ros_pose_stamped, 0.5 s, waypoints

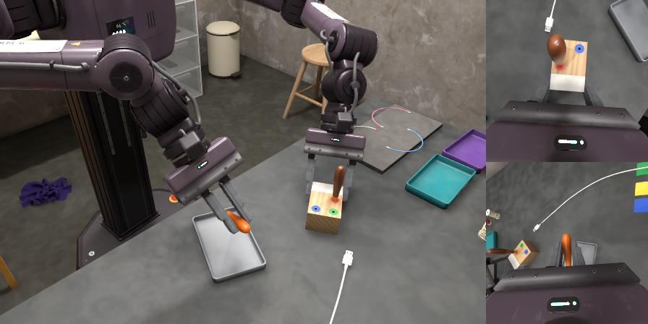R 602 -169 110, 63 11 -77, -20 -93 -30, 16. L 630 61 31, 23 -44 -87, -88 -47 0, 60. Camera 890 -474 551, -53 58 -61, 74 67 0
right_pose: {position: {x: 0.6019, y: -0.1688, z: 0.1102}, orientation: {x: -0.929, y: 0.147, z: -0.322, w: 0.109}}
right_gripper: {position: 0.0163}
left_pose: {position: {x: 0.6296, y: 0.0612, z: 0.0315}, orientation: {x: 0.829, y: -0.497, z: 0.220, w: 0.132}}
left_gripper: {position: 0.0596}

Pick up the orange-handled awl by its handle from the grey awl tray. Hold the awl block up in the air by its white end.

right_pose: {position: {x: 0.6135, y: -0.1650, z: 0.2039}, orientation: {x: -0.815, y: 0.037, z: -0.496, w: 0.296}}
right_gripper: {position: 0.0000}
left_pose: {position: {x: 0.5833, y: 0.0237, z: 0.1025}, orientation: {x: 0.850, y: -0.465, z: 0.203, w: 0.138}}
left_gripper: {position: 0.0497}
